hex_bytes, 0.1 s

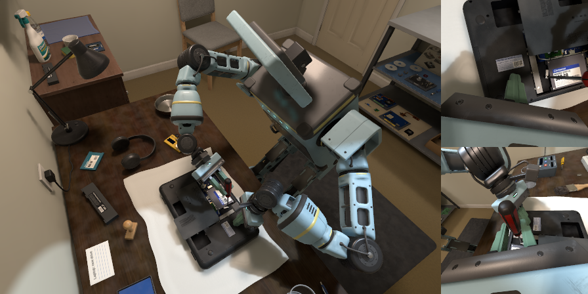R 35 768 475, 67 48 -57, -65 2 -76, 26. L 75 871 399, -43 90 -5, -13 -1 99, 0. Base. Camera 923, 1 75 66, 100 -2 0

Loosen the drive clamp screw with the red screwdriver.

800800800800800800FED800800800800800800FFF800800800
